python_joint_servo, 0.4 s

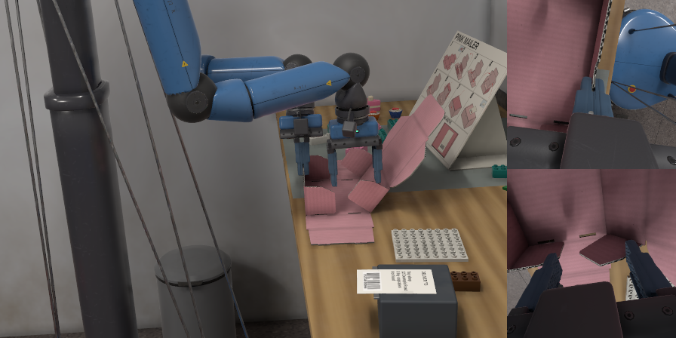R joints -14 4 94 0 -97 -74, 457 -125 82, 3 0 -100, 100 -4 3, 79. L joints -26 -7 100 16 -86 -67, 359 9 60, -1 -30 -95, -100 6 -1, 3. Torso joints 788. Base. Camera 244 -1560 611, 0 95 -33, 100 -2 -6
right.servo_j([-0.238, 0.075, 1.648, -0.006, -1.696, -1.296])
right.gripper.move(0.079)
left.servo_j([-0.459, -0.113, 1.751, 0.280, -1.508, -1.172])
left.gripper.move(0.003)
torso.move(0.788)
base.move(0.000, 0.000, 0.000)

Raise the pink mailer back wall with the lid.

right.servo_j([-0.257, 0.002, 1.706, 0.002, -1.711, -1.275])
right.gripper.move(0.075)
left.servo_j([-0.460, -0.109, 1.702, 0.290, -1.472, -1.159])
left.gripper.move(0.000)
torso.move(0.786)
